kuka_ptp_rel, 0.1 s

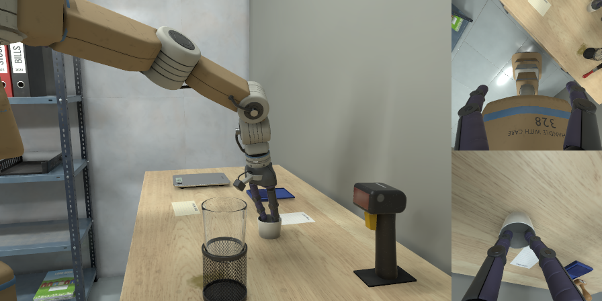R joints 83 5 131 37 47 13 138, 561 -401 56, 27 1 -96, 22 97 8, 20, tips 0 -34 157, 0 3 154. L joints 159 -15 -114 74 -65 75 -87, 284 -10 491, 0 0 -100, 0 -100 0, 126, tips 0 75 146, 0 -74 147. Torso joints 675. Camera -177 -787 375, 81 56 -18, 57 -82 -1

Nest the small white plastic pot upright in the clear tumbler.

R: PTP_REL {A1 0.66, A2 -0.43, A3 -0.43, A4 1.19, A5 0.36, A6 -0.42, A7 -0.22}
R: GRIP(33.0)
